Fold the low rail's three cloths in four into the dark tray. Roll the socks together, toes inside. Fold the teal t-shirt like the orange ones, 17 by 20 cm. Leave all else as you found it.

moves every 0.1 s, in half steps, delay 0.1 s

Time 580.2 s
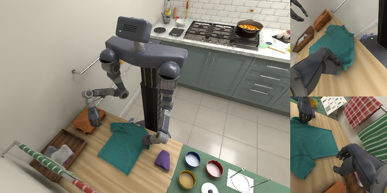C549 R397738398502600492532492406030t515524624i521569625m504569626r488570622l472572609e436728465 L489775372502600499590498456000t515462626i521448626m505450625r488453621l472451609e528727429

L492482506497500495500
L485478509496500493500
L485476509496500493500
L485478509496500493500
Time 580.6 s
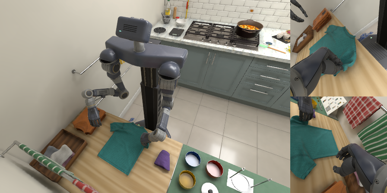C549 R397738398502600492532492406030t515524624i521569625m504569626r488570622l472572609e436728465 L487770373506600497589493456000t515462626i521449626m505450625r488453621l472451609e529727430

L483478510496500491500
L483478510496500491500
L481482512496500493500
L474484514496500493500
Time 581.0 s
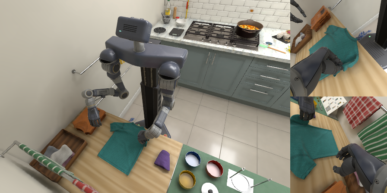C549 R397738398502600492532492406030t515524624i521569625m504569626r488570622l472572609e436728465 L483766374513599494589485456000t515462626i521449626m505450625r488453621l472451609e530727429

L471486515496500493500
L473486516496500493500
L473486516498500493500
L471488515496500493500
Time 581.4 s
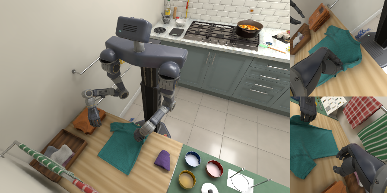C549 R397738398502600492532492406030t515524624i521569625m504569626r488570622l472572609e436728465 L477762377519598491588479457000t515462626i521449626m505450625r488453621l472451609e531727427

L471488515496500493500
L473488516496500493500
L473496516496500493500
L473504516496500493500
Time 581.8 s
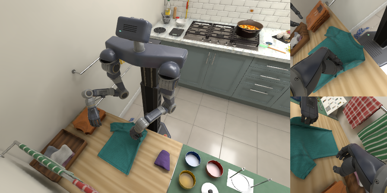C549 R397738398502600492532492406030t515524624i521569625m504569626r488570622l472572609e436728465 L471760380525596488586472458000t515462626i521449626m505450625r488453621l472451609e531728422

L473508516496500493500
L473510516496500493500
L473510516498500493500
L473508516498500493500
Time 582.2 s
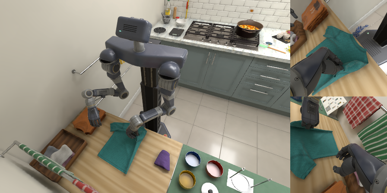C549 R397738398502600492532492406030t515524624i521569625m504569626r488570622l472572609e436728465 L465762384531594485584465458000t515462626i521449626m505450625r488453621l472451609e529728418

L473508516496500493500
L474510514496500493500
L478512513496500493500
L483516510496500493500
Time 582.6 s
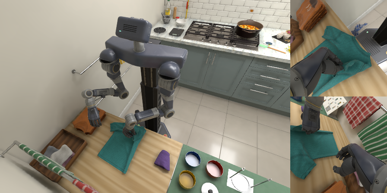C549 R397738398502600492532492406030t515524624i521569625m504569626r488570622l472572609e436728465 L459764386537591482582459460000t515462626i521449626m505450625r488453621l472451609e526729413

L485518511496500493500
L485518509496500493500
L485520509496500493500
L485518509496500493500
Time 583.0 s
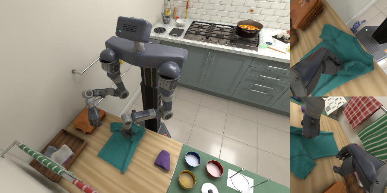C549 R397738398502600492532492406030t515524624i521569625m504569626r488570622l472572609e436728465 L455768388542588479579453461000t515462626i521449626m505450625r488453621l472451609e523729409

L485518511496500493500
L485516509496500493500
L492510506
hold
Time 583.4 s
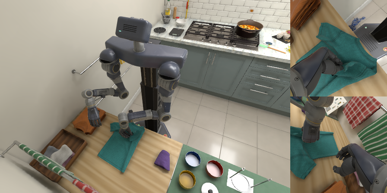C549 R397738398503600492532492406030t515524624i521569625m504569626r488570622l472572609e436728465 L452772390548585477576447463000t515462626i521449626m505450625r488453621l472451609e520728405

hold
hold
L502500500
hold
hold
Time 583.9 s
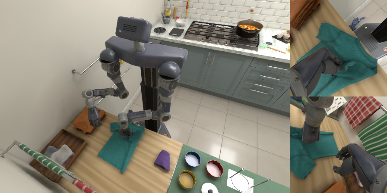C549 R397738398503600492532492406030t515524624i521569625m504569626r488570622l472572609e436728465 L452772390547585477576447463000t515462626i521449626m505450625r488453621l472451609e519728405

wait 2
L497502503499500498500
L495504505497500495500
L492504506498500493500
L493504504497500495500
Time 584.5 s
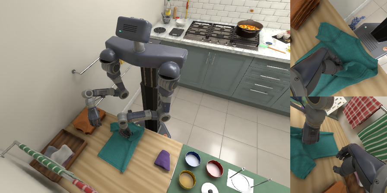C549 R397738398503600492532492406030t515524624i521569625m504569626r488570622l472572609e436728465 L451773390549584476575445463000t515462626i521449626m505450625r488453621l472451609e518728404

L497502503
hold
hold
hold
L502500500
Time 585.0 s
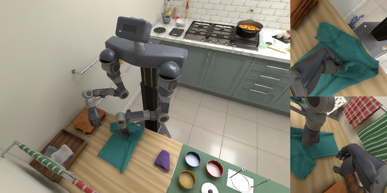C549 R397738398503600492532492406030t515524624i521569625m504569626r488570622l472572609e436728465 L450774391551582475574443464000t515462626i521449626m505450625r488453621l472451609e516727403

hold
Lt503473488i499514494m500504497r499497501l499497500
L500498502t502491495i500499499m499492499r499489501l498487501
Lt500510499i499485500m500484500r499477502l499481501
L500498502t500516500i499482500m500488500r500483500l501481500
L499498504501500502500t500519500i498483499m500486500r501492499l501489499
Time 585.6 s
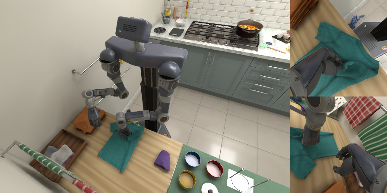C549 R397738398503600492532492406030t515524624i521569625m504569626r488570622l472572609e436728465 L450773391551582475574443464002t515460623i522444626m504442625r487441623l471439610e516727403

L499496504t500509500i499493499m500493500r501496499l501495499
L500496502t500502500
L498498501i500501500
L500498502501500502500
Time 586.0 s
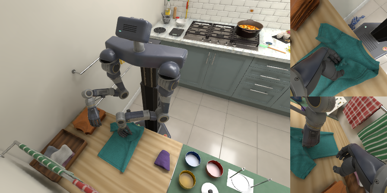C549 R397738398503600492532492406030t515524624i521569625m504569626r488570622l472572609e436728465 L449773391550583475574444463033t515477624i521429625m504430625r488431622l472428609e516727403

L500498502
L500498502
L500496502
L497496505501500504500
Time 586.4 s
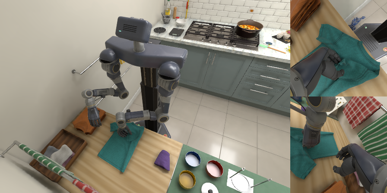C549 R397738398503600492532492406030t515524624i521569625m504569626r488570622l472572609e436728465 L449773391549584476575445463031t515476624i521430625m504430625r488430622l472428609e516727403

L492496506504500507500
L490496506504500509500
L490496506504500509500
L490496508504500509500
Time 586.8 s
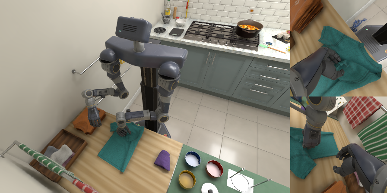C549 R397738398503600492532492406030t515524624i521569625m504569626r488570622l472572609e436728465 L447772392545586478577449462031t515476624i521430625m504430625r488430622l472428609e516727403

L490496506504500509500
L490496506504500509500
L490496508506500510500
L492496508506500508500
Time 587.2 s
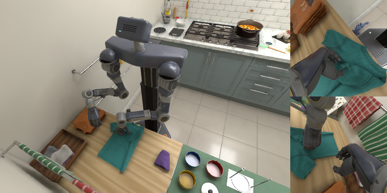C549 R397738398503600492532492406030t515524624i521569625m504569626r488570622l472572609e436728465 L444772394539590480581456461031t515476624i521430625m504430625r488430622l472428609e517728404

L492496506504500509500
L494488500503498511500
L498476491505498512500
L501470488507498514500
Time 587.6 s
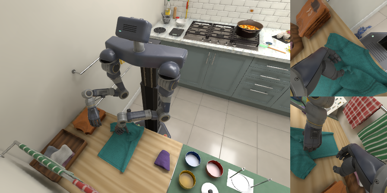C549 R397738398503600492532492406030t515524624i521569625m504569626r488570622l472572609e436728465 L442770395533593484584464459031t515476624i521430625m504430625r488430622l472428609e519728405

L502470486507496514500
L502470486507496512500
L502468486507498512500
L508474475505496514500
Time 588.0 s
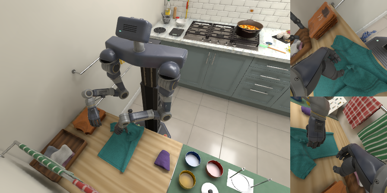C549 R397738398503600492532492406030t515524624i521569625m504569626r488570622l472572609e436728465 L441764392523597490588475460031t515476624i521430625m504430625r488430622l472428609e521728406

L517480457503494513500
L522484448505494512500
L522484446505494512500
L522484446503494511500
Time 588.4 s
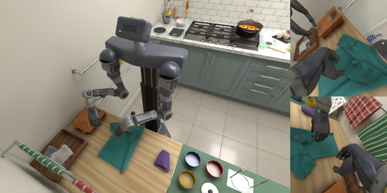C549 R397738398503600492532492406030t515524624i521569625m504569626r488570622l472572609e436728465 L443759383514599494592485462031t515476624i521430625m504430625r488430622l472428609e522728408

L522484446503494511500
L523484444503494511500
L522486446503494511500
L522486446505494512500
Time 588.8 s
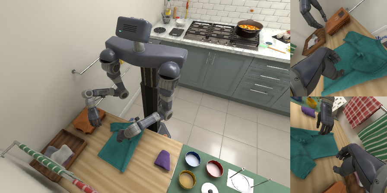C549 R397738398503600492532492406030t515524624i521569625m504569626r488570622l472572609e436728465 L448756371505600498594495467031t515476624i521430625m504430625r488430622l472428609e522728407

L522484446505494512500
L520484445503494511500
L522484448503494511500
L516490463502496509500
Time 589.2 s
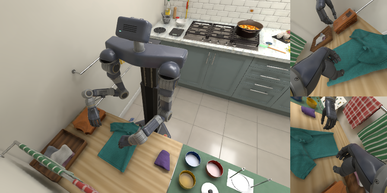C549 R397738398503600492532492406030t515524624i521569625m504569626r488570622l472572609e436728465 L452752358495600501596505471031t515476624i521430625m504430625r488430622l472428609e521728404

hold
L502498500500500500500
hold
hold
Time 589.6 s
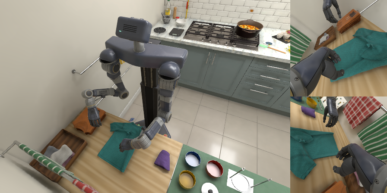C549 R397738398502600492532492406030t515524624i521569625m504569626r488570622l472572609e436728465 L454751354491600502596509473031t515476624i521430625m504430625r488430622l472428609e521728402

L495506488498500493500
L485516471496500484500
L478520464495498478500
L479520462493498478500
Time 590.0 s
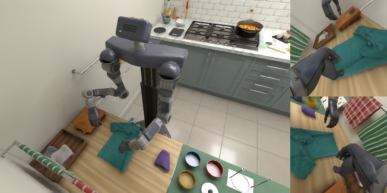C549 R397738398502600492532492406030t515524624i521569625m504569626r488570622l472572609e436728465 L452753350497600501596503473031t515476624i521430625m504430625r488430622l472428609e519727398

L479520462493498480500
L481520462493498480500
L481520462493498480500
L479522462493498480500
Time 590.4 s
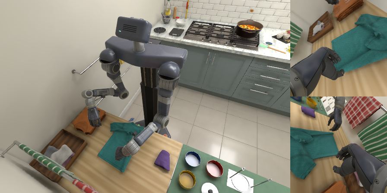C549 R397738398502600492532492406030t515524624i521569625m504569626r488570622l472572609e436728465 L448758341515599497595485474031t515476624i521430625m504430625r488430622l472428609e513723388

L478522464493500478500
L480522464493500478500
L487520472494498484500
L496518484496498491500
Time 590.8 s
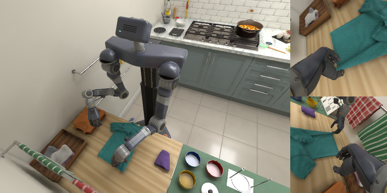C549 R397738398502600492532492406030t515524624i521569625m504569626r488570622l472572609e436728465 L444763332532595493591467476031t515476624i521430625m504430625r488430622l472428609e505717378

L500518494498500493500
L499518496497502495500
L498518493497500495500
L500520494498500493500
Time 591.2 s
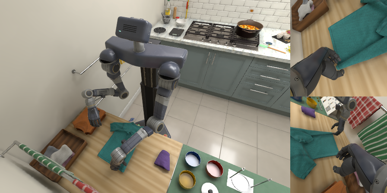C549 R397738398502600492532492406030t515524624i521569625m504569626r488570622l472572609e436728465 L443767329538592491589461477031t515476624i521430625m504430625r488430622l472428609e503714376

L501516496497500495500
L500510500
L501508502500500500500
L504510501
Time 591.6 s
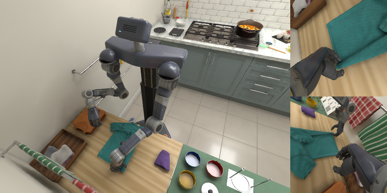C549 R397738398503600492532492406030t515524624i521569625m504569626r488570622l472572609e436728465 L443771328541590490588457478031t515476624i521430625m504430625r488430622l472428609e501713375

L502508500
L502508500
L502508500
L504508501
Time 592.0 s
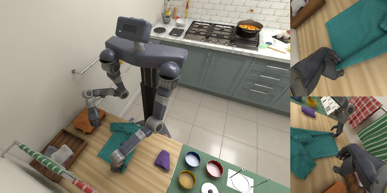C549 R397738398503600492532492406030t515524624i521569625m504569626r488570622l472572609e436728465 L443773328541590490588457478031t515476624i521430625m504430625r488430622l472428609e501713375

L504506501
hold
hold
Lt500498500i500501500m500501500r500503499l500502500
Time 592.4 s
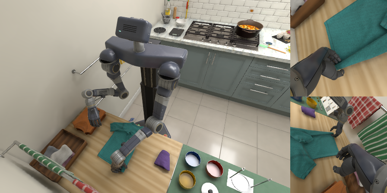C549 R397738398503600492532492406030t515524624i521569625m504569626r488570622l472572609e436728465 L444775328541590490588457478031t515476624i521430625m504430625r488430622l472428609e501713375

Lt500495500i500504500m500504500r500506499l500505500
Lt500495500l500505500
Lt500495500i500504500m500504500r500504500l500505500
Lt500496500i500504500m500504500r500504500l500505500
Lt500496500i500504500m500504500r500504500l500505500
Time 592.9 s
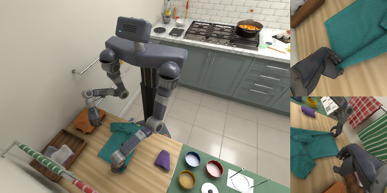C549 R397738398503600492532492406030t515524624i521569625m504569626r488570622l472572609e436728465 L444775328541590490588457478022t515471624i521434625m504434625r488436621l472433609e501713375

Lt500496500i500504500m500504500r500504500l500506500
Lt500496500i500504500m500504500r500504500l500506500
Lt500496500i500504500m500504500r500504500l500506500
Lt500496500i500504500m500504500r500504500l500506500
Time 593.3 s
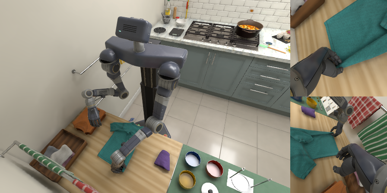C549 R397738398503600492532492406030t515524624i521569625m504569626r488570622l472572609e436728465 L444775328541590490588457478012t515466624i521439625m504439625r488441621l472441609e501713375

Lt500495500i500505500m500504500r500504500l500506500
Lt500495500i500505500m500505500r500504500l500506500
Lt500495500i500505500m500505500r500505500l500505500
Lt500494500i500505500m500505500r500505500
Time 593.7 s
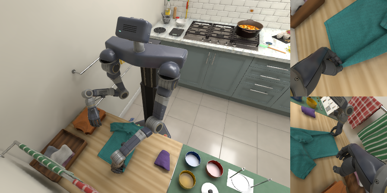C549 R397738398503600492532492406030t515524624i521569625m504569626r488570622l472572609e436728465 L444775328541590490588457478002t515461625i521445625m504445625r488446621l472448610e501713375

Lt500493499i500506499m500505500r500505500
Lt500492499i500507498m500506500r500504500
Lt500494498i500505499m500502499
Lt501482494i499510497m500504497
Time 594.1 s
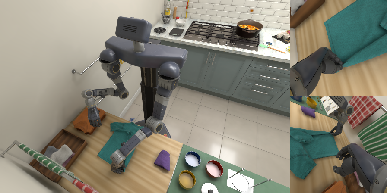C549 R397738398503600492532492406030t515524624i521569625m504569626r488570622l472572609e436728465 L444775328541590490588457478000t515460626i521447626m504449627r487452622l472451610e501713375

Lt503471488i498516493m501507495
Lt504466485i498519492m501509495
hold
hold
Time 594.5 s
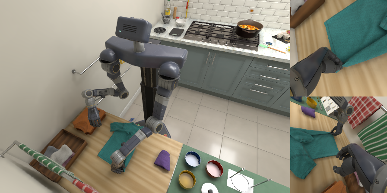C549 R397738398503600492532492406030t515524624i521569625m504569626r488570622l472572609e436728465 L444775328541590490588457478000t514458625i520447626m504448626r487453621l472451610e501713375

L502498500
hold
L502496500
hold
L504498501
L504498501
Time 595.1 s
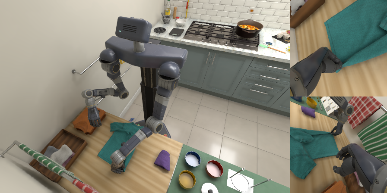C549 R397738398503600492532492406030t515524624i521569625m504569626r488570622l472572609e436728465 L444774328541590490588457478000t514457625i520446627m504449626r487453621l472451610e501713375

L504498501
L504498501
L504498501
L504498501
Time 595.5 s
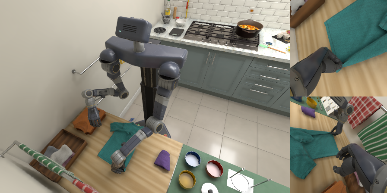C549 R397738398503600492532492406030t515524624i521569625m504569626r488570622l472572609e436728465 L444774328541590490588457478000t514457625i520446627m504449626r487453621l472451610e502714375

L504498501
L504498501
hold
L504498501
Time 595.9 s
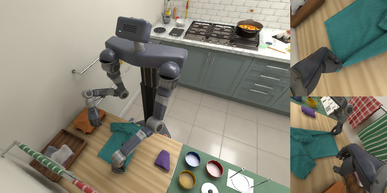C549 R397738398503600492532492406030t515524624i521569625m504569626r488570622l472572609e436728465 L445774328541590490588457478000t514457625i520446627m504449626r487453621l472451610e502714375

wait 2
L502498500
hold
L501494502501504504500
L499488506502506509500
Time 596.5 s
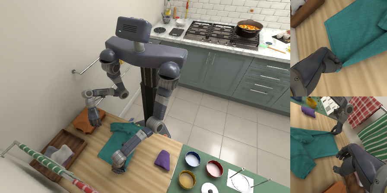C549 R397738398503600492532492406030t515524624i521569625m504569626r488570622l472572609e436728465 L445774327541590490588457478000t514457625i520446627m504449626r487453621l472451610e502714375

L499484506501508511500
L499484506503510511500
L494488507505508512500
L490494506503506511500
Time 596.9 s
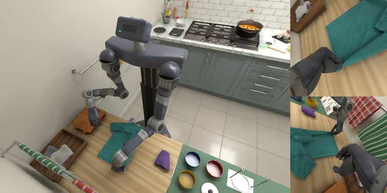C549 R397738398503600492532492406030t515524624i521569625m504569626r488570622l472572609e436728465 L444771328534594489589465471000t514457625i520446627m504449626r487453621l472451610e504715376

L490496506503506511500
L490496508505506512500
L492498508505506512500
L492498508503506511500
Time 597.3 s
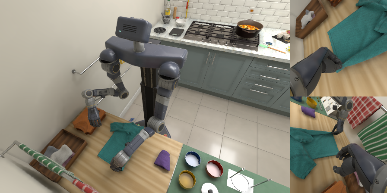C549 R397738398503600492532492406030t515524624i521569625m504569626r488570622l472572609e436728465 L441770330525596491590474466000t514457625i520446627m504449626r487453621l472451610e504715377

L492500508503506511500
L492504506504506509500
L493508504504506509500
L493508504504506509500
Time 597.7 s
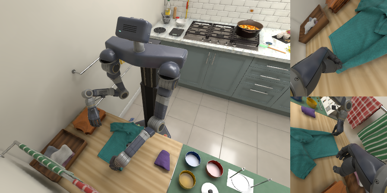C549 R397738398503600492532492406030t515524624i521569625m504569626r488570622l472572609e436728465 L439771331517598493590482461000t514457625i520446627m504449626r487453621l472451610e504716377

L494508507506506510500
L494508507505506512500
L497504503
hold
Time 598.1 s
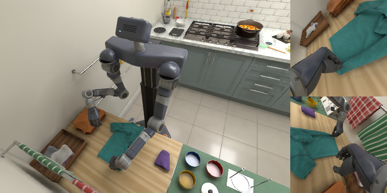C549 R397738398503600492532492406030t515524624i521569625m504569626r488570622l472572609e436728465 L437773332509600496589490456000t514457625i520446627m504449626r487453621l472451610e504715377

hold
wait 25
L500498502t504475489i500516494m501506497r500497500l499497500
Lt502493496i501503498m500495499r500493500l498489501
L500498502t501513499i501489500m500486500r499482501l498480501
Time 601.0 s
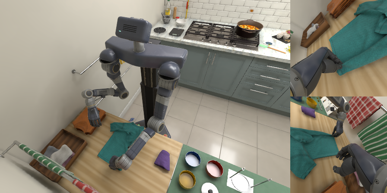C549 R397738398503600492532492406030t515524624i521569625m504569626r488570622l472572609e436728465 L436773332508600496590491456000t515457625i520446627m504448626r487452621l472450610e504715377

L499498504t500519500i500485499r500478501l500483500
Lt500521500i500484499m500487500r500486500
L500498502t500510500i500492499m500493500r501494499l502495499
L498498501i500498500l501497499
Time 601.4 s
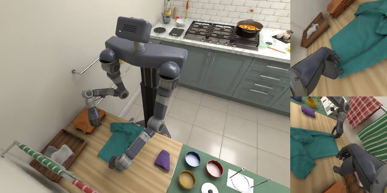C549 R397738398503600492532492406030t515524624i521569625m504569626r488570622l472572609e436728465 L436773332508600496589491456030t515476625i521430626m504432625r487431622l471431610e504715377

Lt500499500i500501500
L500496502
L500496502
L499498504
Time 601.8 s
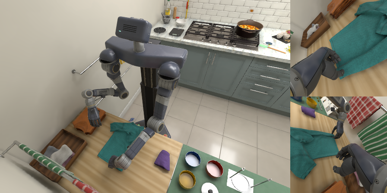C549 R397738398503600492532492406030t515524624i521569625m504569626r488570622l472572609e436728465 L435773332508600496589491456031t515476624i521430625m504430625r488430621l472428609e504715377

L499496504
L497490503
L497484503
L497482503
